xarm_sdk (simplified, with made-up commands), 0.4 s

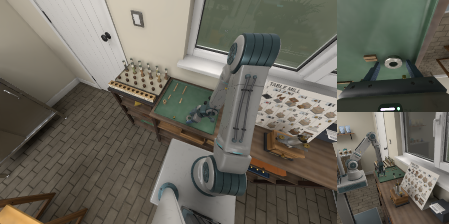R 395 160 20, 3 45 -89, -100 6 0, 73. Base. Camera -14 174 754, 47 18 -87, 35 -94 0
arm.set_servo_cartesian([395.3, 159.9, 19.6, -179.9, 27.0, -93.3])
arm.set_gripper_position(564)
base.move(0.0, 0.0, 0.0)

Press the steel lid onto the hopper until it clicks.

arm.set_servo_cartesian([394.8, 159.7, 19.7, -180.4, 26.8, -93.6])
arm.set_gripper_position(255)
base.move(0.0, -0.1, 0.0)
